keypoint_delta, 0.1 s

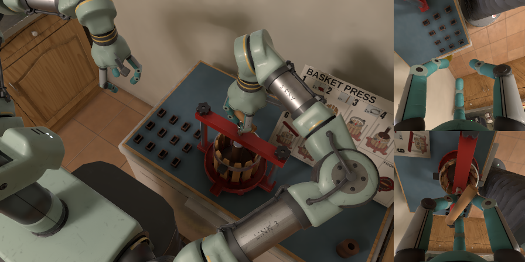R 100 682 448, -1 100 -1, -83 -1 -56, 13, tips 0 -14 146, 12 7 147, -13 8 147. L -224 650 567, 1 100 0, -47 0 -88, 46, tips 0 31 146, 27 -16 147, -27 -15 147. Base. Camera 990, -2 85 52, 100 3 0

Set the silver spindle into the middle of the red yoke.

R500501499493500494508500504t500499500i501500500m499500500 L500500500502500503498500495t500499500i500500500m500500500 B500500500
